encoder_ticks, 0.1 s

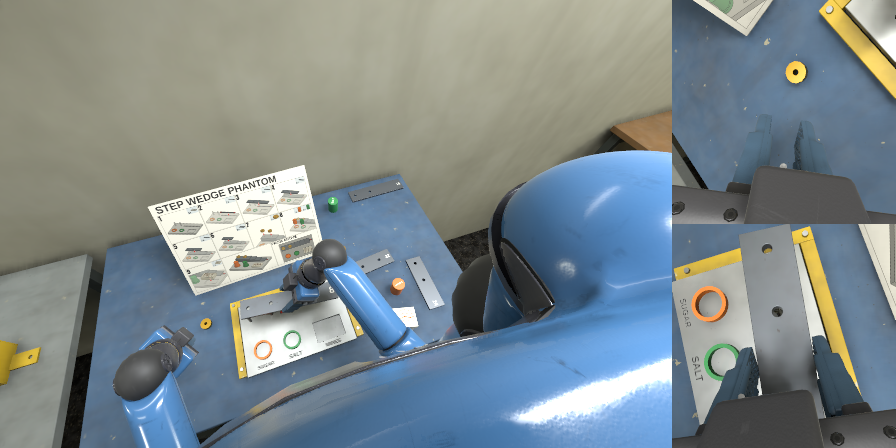R joints -12 -12 122 28 -93 -56, 381 -43 104, 14 51 -85, 96 -27 0, 50. L joints 0 -21 134 -1 -84 -65, 399 216 123, 48 1 -88, -80 -42 -44, 24. Torso joints 768. Base. Head -29 56. Camera 94 -34 832, 49 -27 -83, -48 -88 0
1909,1915,3433,2368,988,1407,50,2044,1808,3571,2042,1092,1308,24,768,0,0,2048,1722,2682

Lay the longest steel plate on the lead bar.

1898,1937,3413,2380,969,1374,40,2044,1806,3572,2042,1093,1308,24,768,0,0,2048,1722,2682
